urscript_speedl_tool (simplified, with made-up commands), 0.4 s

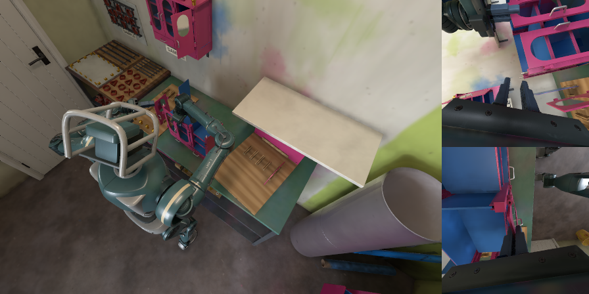R -198 943 713, -19 98 9, -47 0 -88, 4. L -365 899 815, 94 11 33, -23 90 36, 23. Base. Camera 1234, 3 86 51, 100 -3 0

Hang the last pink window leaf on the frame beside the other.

right: speedl(in_tool([0.003, 0.001, 0.015, 0.00, 0.00, 0.00]), a=5)
right: rq_move(255)
left: speedl(in_tool([0.000, 0.000, 0.000, 0.00, 0.00, 0.00]), a=5)
left: rq_move(202)
set_base([0.000, 0.000, 0.000])
